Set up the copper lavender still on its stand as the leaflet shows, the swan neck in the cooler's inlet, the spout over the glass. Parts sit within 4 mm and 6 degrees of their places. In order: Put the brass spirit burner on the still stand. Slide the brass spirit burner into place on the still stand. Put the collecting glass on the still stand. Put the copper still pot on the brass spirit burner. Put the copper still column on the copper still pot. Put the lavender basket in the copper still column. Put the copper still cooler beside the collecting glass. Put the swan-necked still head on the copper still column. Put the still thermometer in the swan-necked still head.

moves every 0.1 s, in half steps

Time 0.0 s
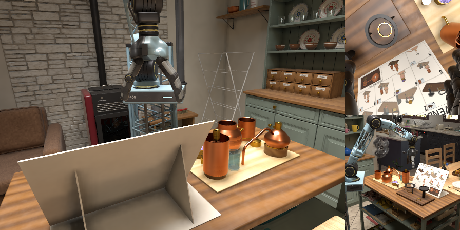C515 R484526420500600500599500487152t500408676i530590678m500590678r470590678e454408522

hold
Ri500503499r500503499
Ri500513494r500513494
Ri500520490r500520490
Ri500527483r500527483
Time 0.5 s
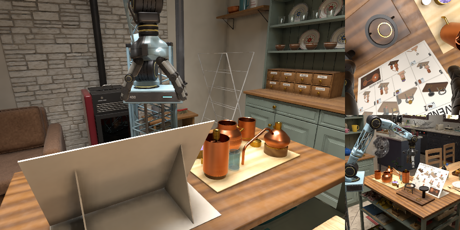C515 R484526420500600500599500487152t500408676i530606671m500590678r470606671e455408522

Ri500521485r500521485
Ri500513490r500513490
Ri500507494r500507494
hold
hold
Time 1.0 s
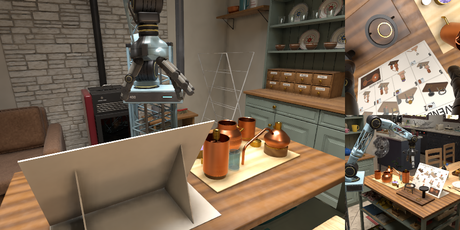C515 R484526420500600500599500487152t500407676i530624658m500590678r470624658e455408522

R510504506t500504500m500497500
R526508511t500507500m500493500
R550516523500496500500t500510500m500490500
R572524534500492500500t500510499m500490499
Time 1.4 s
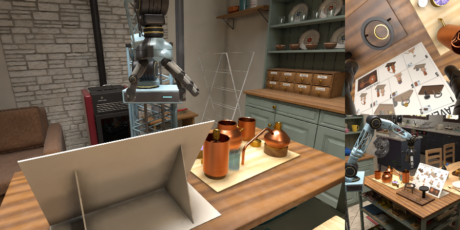C515 R489528423500600500599500488145t500415676i530625657m500582679r470625657e456408522

R591532543502486501500t500509499m500490499
R604536546502482501500t500508500m500490500
R609540548502480501500t500507500m500490500
R612540552502476499500t500507500m500490500
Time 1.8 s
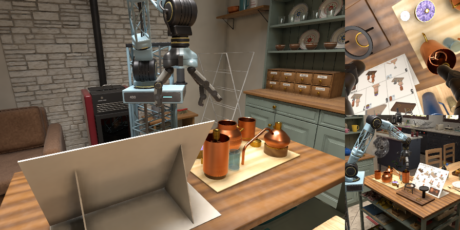C515 R510535432498600502600502500121t500425676i530625657m500569678r470625657e463409520

R612540552502474499500t500507500m500489500
R612538550502474501500t500507500m500489500
R612538550504474501500t500508499m500489500
R612540550504472499500t500508500m500489500
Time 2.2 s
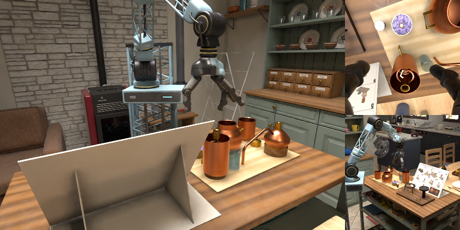C515 R534544443497600504598503519100t500433676i530625657m500556678r470625657e472412516

R610538550504472499500t500509500m500489500
R612538552504472499500t500509500m500495500
R612538552504474499500t500509500m500495500
R612540550502474499500t500509500m500495500
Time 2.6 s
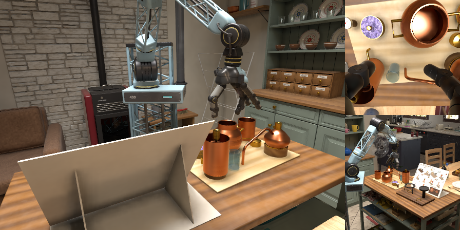C515 R555551453496600506593502536082t500442676i530625657m500547678r470625657e484419509

R610538550501476498500t500509500
R610540550501480498500t500510500
R603536548502484499500t500503499i500499501m500494499r500499501
R593532543502486499500t500510499i500494505m500483497r500494505
